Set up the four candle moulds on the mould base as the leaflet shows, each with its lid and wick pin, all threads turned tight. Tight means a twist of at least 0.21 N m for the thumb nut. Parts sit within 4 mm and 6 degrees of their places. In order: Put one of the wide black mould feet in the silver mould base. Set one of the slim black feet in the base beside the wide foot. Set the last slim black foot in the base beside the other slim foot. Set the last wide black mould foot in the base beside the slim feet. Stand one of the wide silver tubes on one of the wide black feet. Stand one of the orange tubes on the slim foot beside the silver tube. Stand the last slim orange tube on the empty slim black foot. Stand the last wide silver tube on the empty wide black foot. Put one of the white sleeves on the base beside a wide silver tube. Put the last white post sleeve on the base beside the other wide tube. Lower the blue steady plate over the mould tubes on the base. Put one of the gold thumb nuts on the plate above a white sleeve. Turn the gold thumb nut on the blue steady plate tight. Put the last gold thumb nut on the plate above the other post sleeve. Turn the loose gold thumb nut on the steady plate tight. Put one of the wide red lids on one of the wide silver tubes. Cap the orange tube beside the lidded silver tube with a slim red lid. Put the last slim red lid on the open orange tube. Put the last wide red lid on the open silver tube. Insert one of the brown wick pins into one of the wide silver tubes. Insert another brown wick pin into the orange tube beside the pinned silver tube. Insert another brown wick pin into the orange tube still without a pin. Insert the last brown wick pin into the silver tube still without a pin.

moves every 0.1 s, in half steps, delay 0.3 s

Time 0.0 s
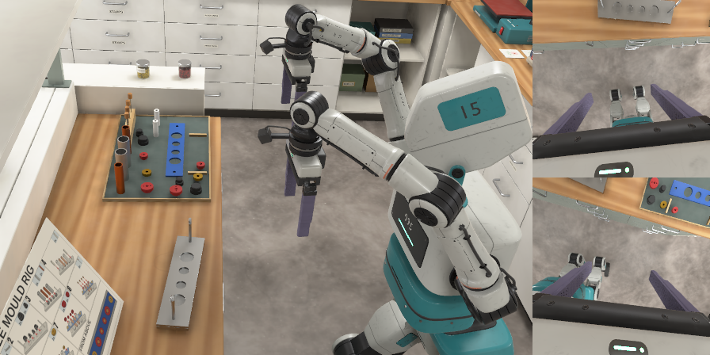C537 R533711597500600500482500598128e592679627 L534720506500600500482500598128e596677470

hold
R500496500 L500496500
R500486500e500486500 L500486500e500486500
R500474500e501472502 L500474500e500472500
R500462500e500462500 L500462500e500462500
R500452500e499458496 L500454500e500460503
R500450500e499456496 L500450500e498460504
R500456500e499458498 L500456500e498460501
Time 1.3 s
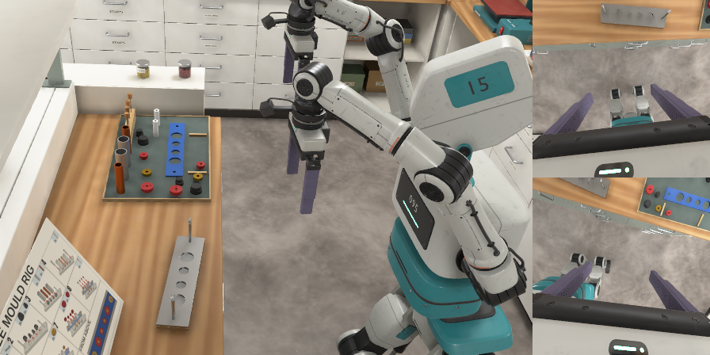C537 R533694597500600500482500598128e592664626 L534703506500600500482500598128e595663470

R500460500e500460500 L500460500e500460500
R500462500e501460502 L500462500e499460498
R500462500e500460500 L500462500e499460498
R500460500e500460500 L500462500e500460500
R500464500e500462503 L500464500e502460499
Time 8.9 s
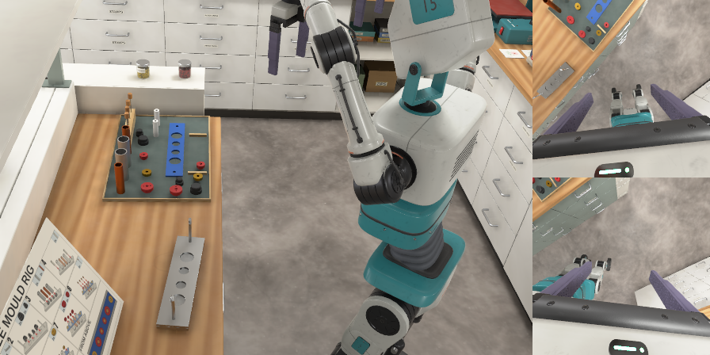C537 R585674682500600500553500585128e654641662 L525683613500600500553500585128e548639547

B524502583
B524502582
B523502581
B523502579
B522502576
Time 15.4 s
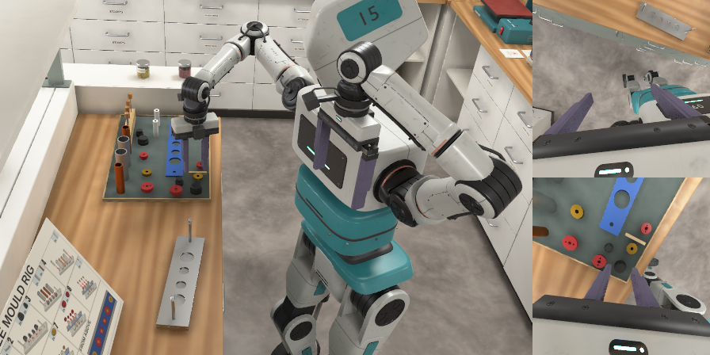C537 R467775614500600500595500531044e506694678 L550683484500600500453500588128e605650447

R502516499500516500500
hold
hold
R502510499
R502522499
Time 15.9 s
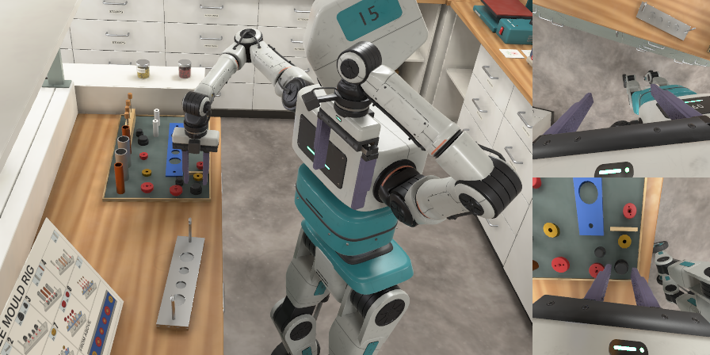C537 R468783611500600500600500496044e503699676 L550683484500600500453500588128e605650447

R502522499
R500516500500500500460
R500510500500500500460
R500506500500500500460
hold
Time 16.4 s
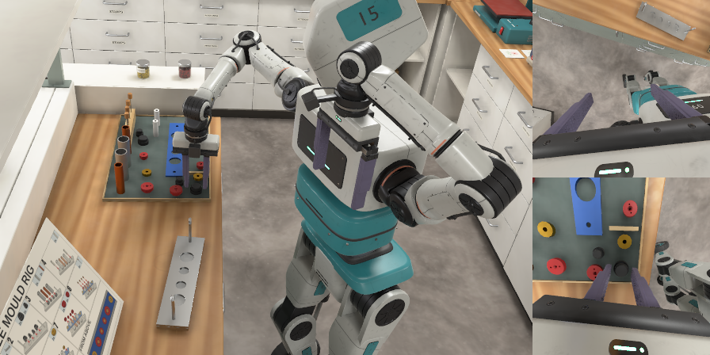C537 R468787611500600500600500496044e502701676 L550683484500600500453500588128e605650447

R500500500500500500460
R500500500
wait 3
R498476497
R494452492
R483436472
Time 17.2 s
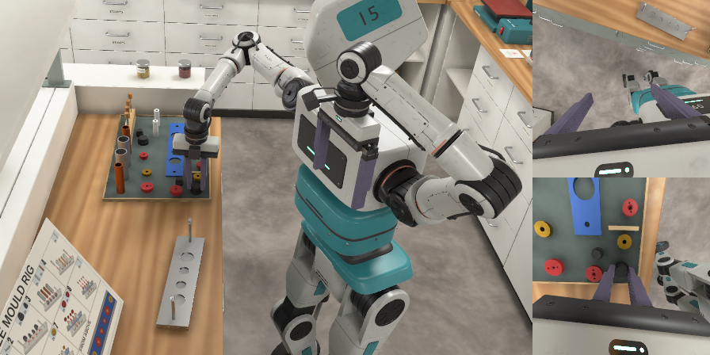C537 R468788611500600500600500496028e502701676 L550683484500600500453500588128e605650447

R473432450
R464440432e431592445
R461452419
R465462410e417568405
R473472404e424532404
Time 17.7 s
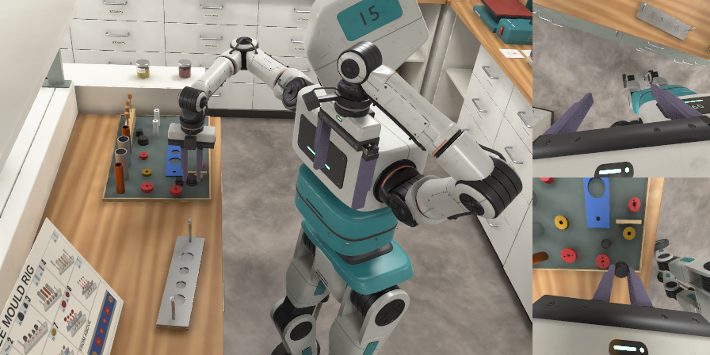C537 R465775605500600499600500496028e498708673 L550683484500600500453500588128e605650447

R482478400e432500408
R489482396e440480412
R501484398e450468417
R511486397e458462421
R522486399e465456423
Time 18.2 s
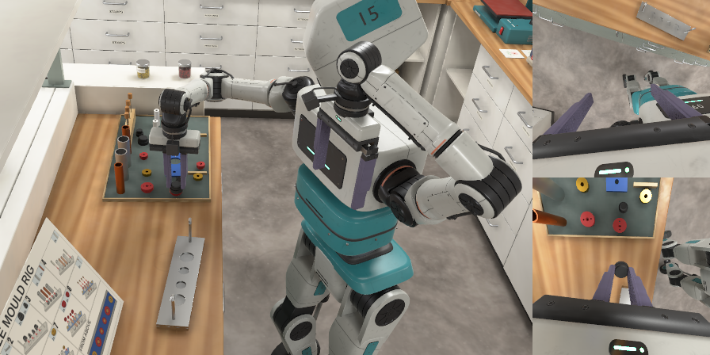C537 R457765580500600500600500496028e476722648 L550683484500600500453500588128e605650447

R531490401e472450426
R539498408e479462422
R543512415e487490426
R534536437e495516445
R523558461e500526467
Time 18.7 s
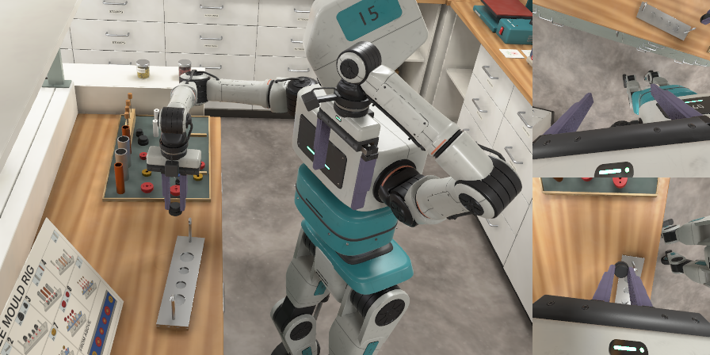C537 R461762552500600500600500496028e465710625 L550683484500600500453500588128e605650447

R512572483
R503574495
R500562500
R500544503
R500522500
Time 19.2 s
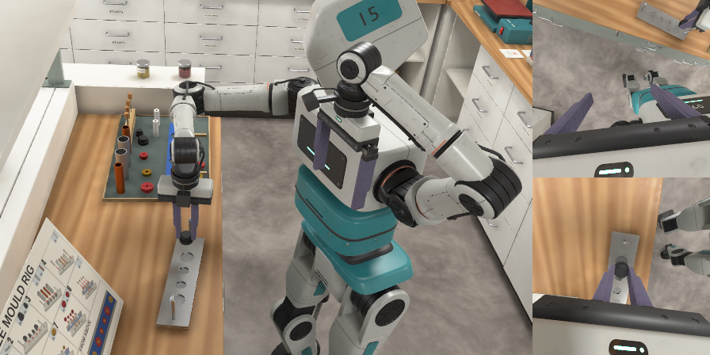C537 R469773537500600500600500496028e464713612 L550683484500600500453500588128e605650447

R500506500
hold
hold
R500504500
R500510500
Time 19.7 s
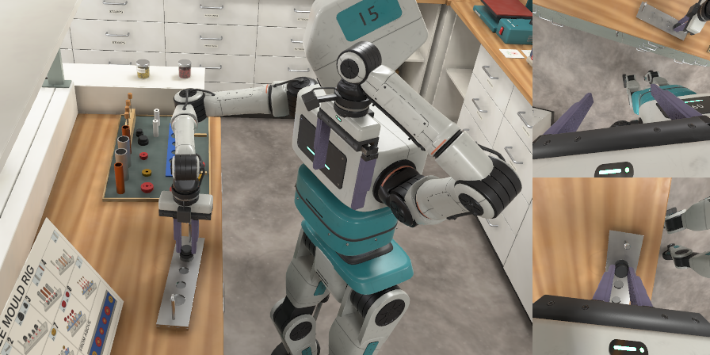C537 R469783537500600500600500496028e465718613 L550683484500600500453500588128e605650447

R500512500
R500512500
R500512500
R500510500
R500506500
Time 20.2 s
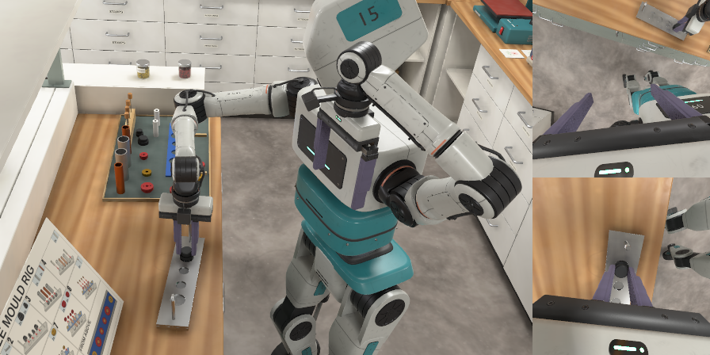C537 R469785537500600499600500496028e465719613 L550683484500600500453500588128e605650447

hold
hold
R500500500500500500516
hold
hold
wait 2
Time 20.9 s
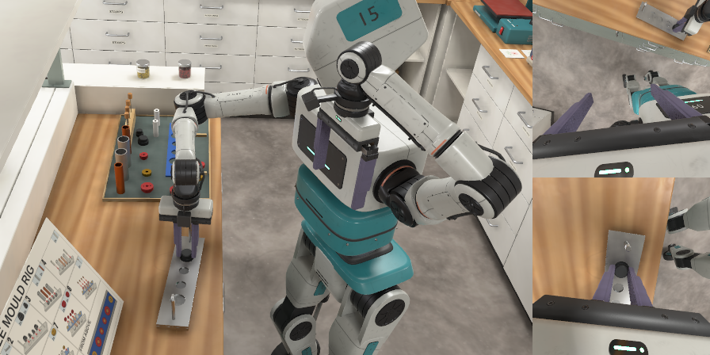C537 R469787537500600500600500496028e465720613 L550683484500600500453500588128e605650447

hold
R500476500
R500452503
R497428510
R498414520
R494416541
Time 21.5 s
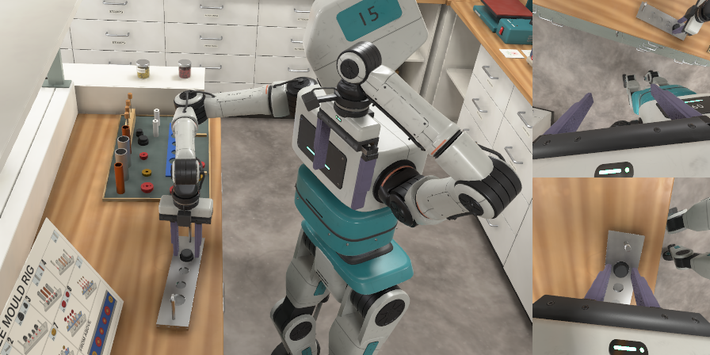C537 R469785537500600499600500496044e465719613 L550683484500600500453500588128e605650447

R489426560500500500489
R485446578
R485466591502500499500
R484486596
R484502599
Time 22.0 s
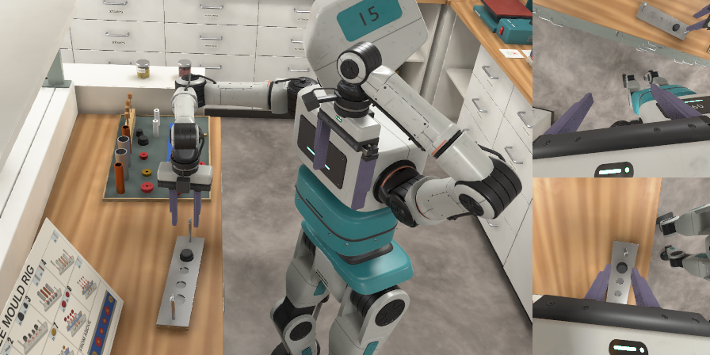C537 R468764546499600499600501496044e464710621 L550683484500600500453500588128e605650447

R484514599
R483520598
R483524598
R484526596
R484530596
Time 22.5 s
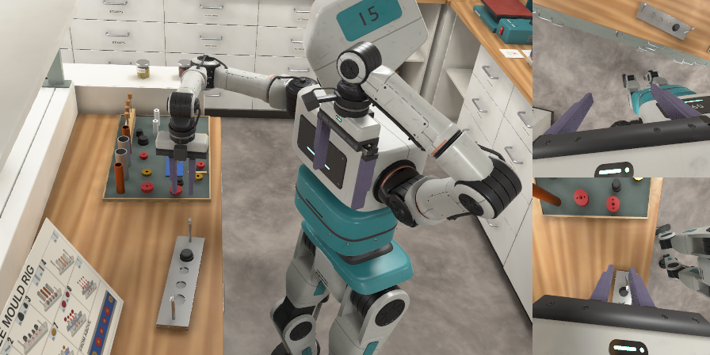C537 R463761572500600499600500496033e473708646 L550683484500600500453500588128e605650447

R483532595
R485536594
R485540588
R487544577
R488544563
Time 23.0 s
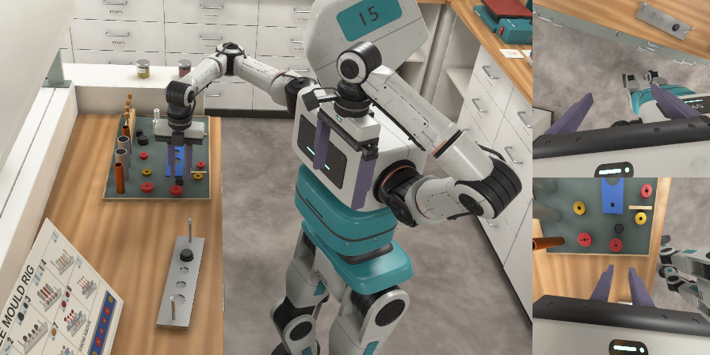C537 R458768599500600499600500496033e490706667 L550683484500600500453500588128e605650447

R494542541
R498534520
R498520507
hold
hold
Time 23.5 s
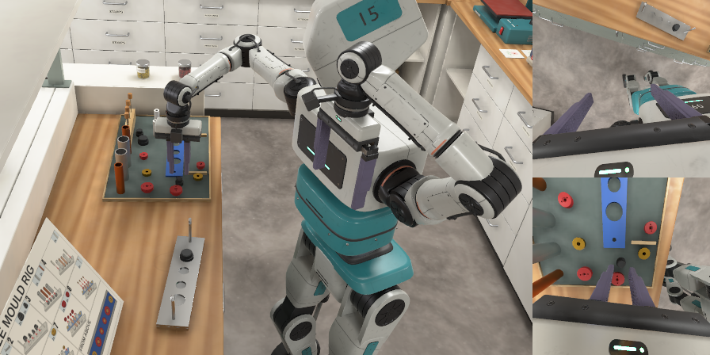C537 R455780618500600499600500496033e502703676 L550683484500600500453500588128e605650447

hold
hold
R500512500
R500522500
R500524500
R500518500500500500467
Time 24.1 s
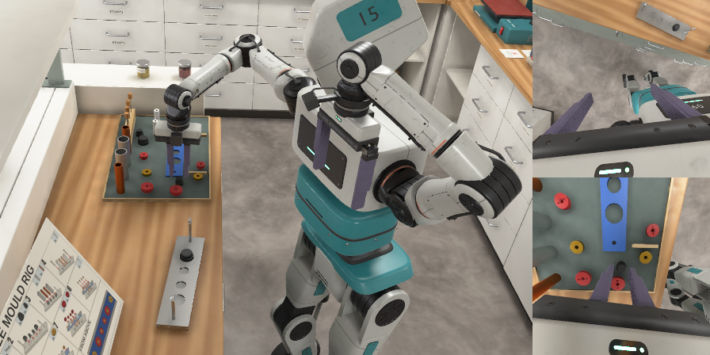C537 R455783619500600500600500496033e502703676 L550683484500600500453500588128e605650447

R500510500
R500506500
hold
hold
hold
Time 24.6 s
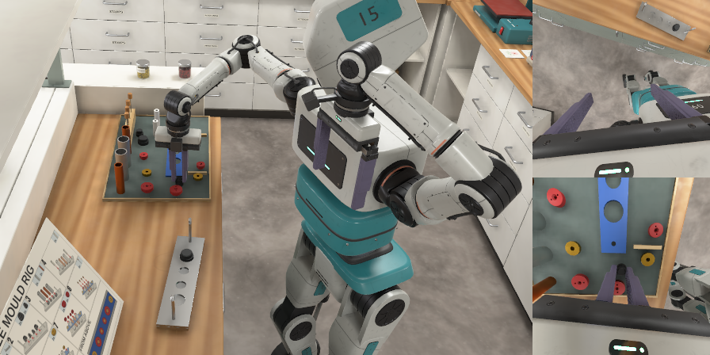C537 R455788619500600500600500496018e501704676 L550683484500600500453500588128e605650447

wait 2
R500478500
R500450500
R502422499
R501406494
R491416476
R484438451
